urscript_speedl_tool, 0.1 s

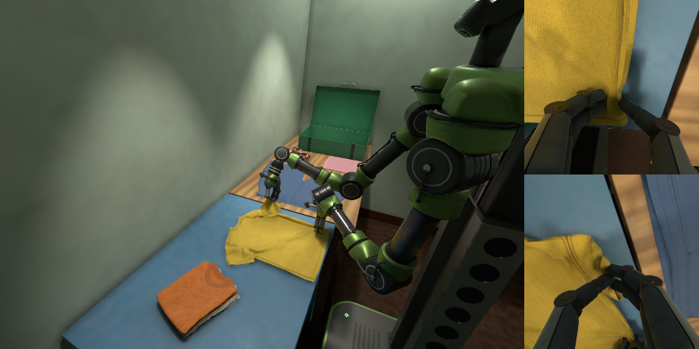R 67 665 1023, 4 100 6, 68 -7 73, 0, tips 0 -6 144, 12 3 147, -12 3 146. L 286 725 878, 0 100 1, 43 0 90, 18, tips 0 18 145, 12 -17 146, -12 -17 146. Base. Camera 742, 1 46 89, 100 -2 0

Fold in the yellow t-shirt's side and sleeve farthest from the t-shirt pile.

speedl(in_tool([0.000, 0.000, 0.000, 0.00, 0.00, 0.00]), a=5) # right
rq_move(255) # right
set_thumb([0.000, 0.000, 0.000]) # right
set_index([0.000, 0.000, 0.000]) # right
set_middle([0.000, 0.000, 0.000]) # right
speedl(in_tool([-0.001, -0.016, 0.002, 0.00, 0.00, 0.00]), a=5) # left
rq_move(234) # left
set_thumb([0.000, -0.011, 0.000]) # left
set_index([0.000, 0.019, -0.004]) # left
set_middle([0.000, 0.021, -0.003]) # left
set_base([0.000, 0.000, 0.00])
